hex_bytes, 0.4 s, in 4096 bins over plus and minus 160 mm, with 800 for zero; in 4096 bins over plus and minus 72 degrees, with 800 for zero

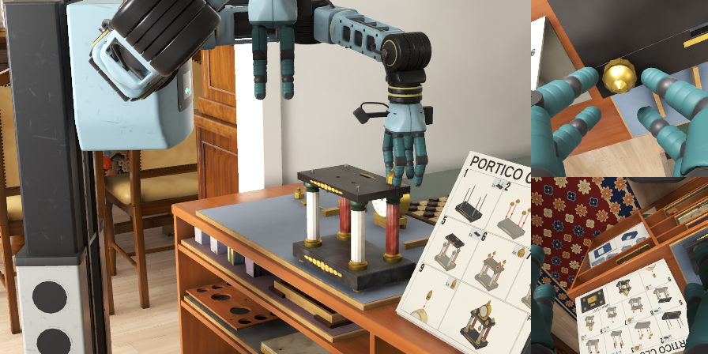R 8 180 1231, 0 100 0, 1 0 100, 112, tips 19 -66 131, 19 66 131, -19 66 131, -19 -66 131. L 238 396 1534, 0 100 0, -11 0 99, 32, tips 18 24 131, 19 -24 131, -19 -24 131, -19 24 131. Base. Camera 603, -1 25 97, 100 2 0

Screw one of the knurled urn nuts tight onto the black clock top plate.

8008008008008008000008008008008008008008008008008008008007FE8077FD7FF8007DDB6A800800800800800800800800800800800800800800800
